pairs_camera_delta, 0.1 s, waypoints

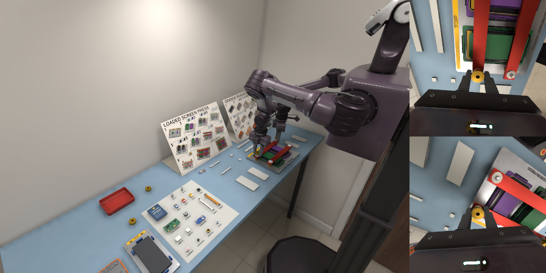R 456 8 1357, 1 86 52, -20 51 -84, 27. L 299 91 1224, 1 86 51, 69 36 -62, 29. Base. Camera 774, -1 -86 -51

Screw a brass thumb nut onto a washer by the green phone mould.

R: position x=-2 y=+2 z=-1 rotation rx=+0.3 ry=+39.3 rz=+23.9 grip=-7 | L: position x=+0 y=+0 z=+1 rotation rx=+0.4 ry=+39.4 rz=+23.5 grip=-8 | base forward=+1 left=+0 turn_left=+0.0
